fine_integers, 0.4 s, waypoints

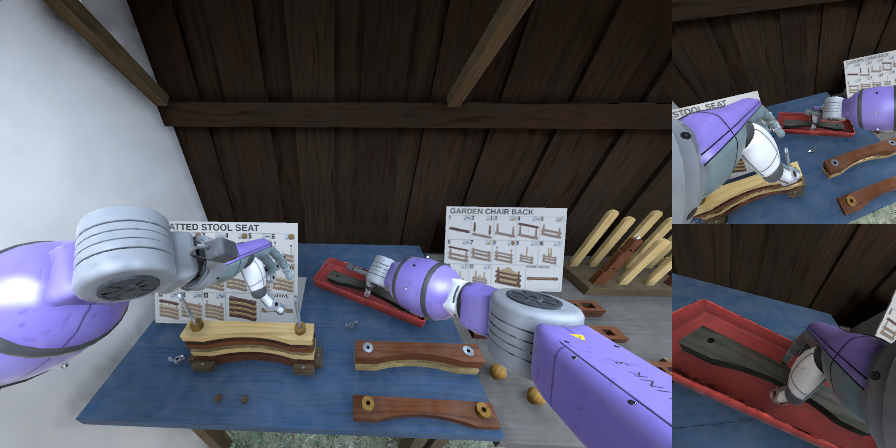R 618 -93 862, 9 18 -98, 91 -41 1, 28, tips 15 17 124, 15 77 126, 6 44 73, -10 41 65. L 359 102 1145, 0 -45 -89, -100 -1 0, 37, tips 15 -11 124, 15 -82 125, 6 -43 74, -10 -41 66. Base. Head 2 33. Camera 100 3 1450, 84 3 -55, 4 -100 0
61836,-9293,86159,-25406,-16392,-2699,2809,1477,1701,12411,1527,7660,12564,587,4360,7309,-981,4098,6450,35908,10242,114459,19698,-19525,4701,3678,1494,-1092,12429,1508,-8210,12544,632,-4330,7394,-1004,-4051,6569,0,0,0,351,5769

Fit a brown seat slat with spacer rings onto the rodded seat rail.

59450,-11549,94086,-25025,-16666,-2850,2808,1485,1769,12414,1532,7667,12562,593,4368,7402,-981,4025,6588,36367,4581,112357,19587,-19595,4678,3714,1500,-1032,12423,1510,-8267,12544,633,-4308,7386,-995,-4025,6548,2,0,-1,347,5769
